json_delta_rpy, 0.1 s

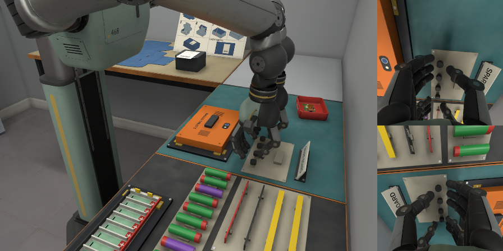R 570 -122 52, -3 1 -100, -100 0 3, 24, tips 0 -21 145, 23 21 146, 0 21 146, -23 20 147. L 574 -5 42, -3 1 -100, 100 -1 -3, 25, tips 0 22 145, 23 -20 147, 0 -21 147, -23 -20 147. Base. Camera 668 -722 467, -36 79 -50, 91 41 -1

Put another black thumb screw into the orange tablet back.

{"right": {"position": {"x": 0.7, "y": -0.3, "z": -1.5}, "grip": 0.20}}
